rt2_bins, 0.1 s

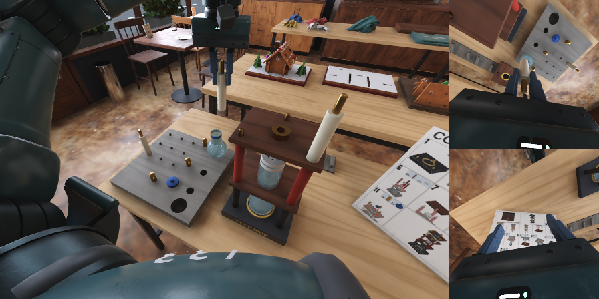R 338 -349 1104, -1 1 -100, 21 98 0, 88. L 477 234 1089, 1 1 -100, -33 95 1, 21. Base. Head 27 45. Camera 102 37 1273, 63 32 -70, 45 -89 0

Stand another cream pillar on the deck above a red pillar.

0 128 128 128 128 128 128 50 128 112 137 128 128 128 216 128 128 128 128 128
